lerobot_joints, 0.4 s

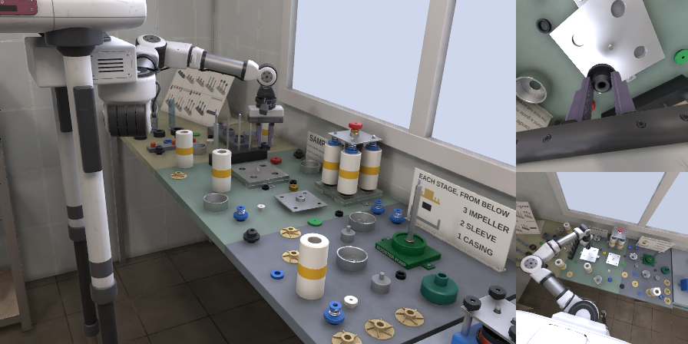R joints -69 107 98 102 74 79 -99, 720 158 116, 1 0 -100, -93 36 -1, 25. Torso joints 664. Base. Camera -38 -1109 588, 47 80 -36, 87 -49 4
{"j1.pos": -69.2, "j2.pos": 107.4, "j3.pos": 97.6, "j4.pos": 102.4, "j5.pos": 74.3, "j6.pos": 78.8, "j7.pos": -99.2, "grip.pos": 23, "t1.pos": 664.3, "forward.pos": 0.0, "left.pos": 0.0, "turn_left.pos": 0.0}

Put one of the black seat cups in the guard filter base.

{"j1.pos": -68.7, "j2.pos": 104.2, "j3.pos": 100.5, "j4.pos": 97.6, "j5.pos": 76.9, "j6.pos": 77.7, "j7.pos": -101.2, "grip.pos": 20, "t1.pos": 664.3, "forward.pos": -0.1, "left.pos": 0.2, "turn_left.pos": 0.0}
